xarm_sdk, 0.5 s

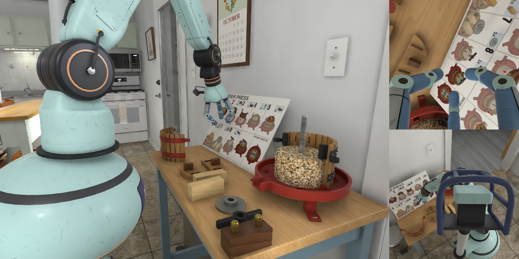R 464 240 185, 31 17 -94, 95 -1 31, 40, tips 0 -28 146, 24 14 147, -24 14 146. Base. Camera 42 -555 351, 35 91 -22, 93 -37 -2
arm.set_servo_cartesian([463.7, 240.1, 184.9, 161.6, -9.4, 92.5])
arm.set_gripper_position(237)
arm.move_thumb(0.0, -27.6, 146.3)
arm.move_index(24.3, 13.9, 146.7)
arm.move_middle(-24.2, 13.7, 146.5)
base.move(0.0, 0.0, 0.0)

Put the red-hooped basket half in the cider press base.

arm.set_servo_cartesian([400.7, 346.5, 177.8, 175.9, -4.0, 90.5])
arm.set_gripper_position(235)
arm.move_index(24.3, 14.0, 146.6)
arm.move_middle(-23.8, 14.1, 146.4)
